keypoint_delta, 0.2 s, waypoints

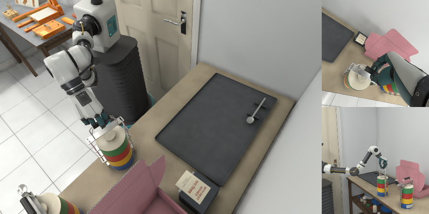R -260 550 400, -3 100 2, 65 4 -76, 13, tips 15 32 124, 23 60 126, 6 60 125, -10 43 56, -22 42 51. Base. Camera 1649, -7 77 63, 100 9 0

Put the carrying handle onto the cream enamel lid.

R499499501511502489494500508t501513495i499493497m499493497r500500500l501499501
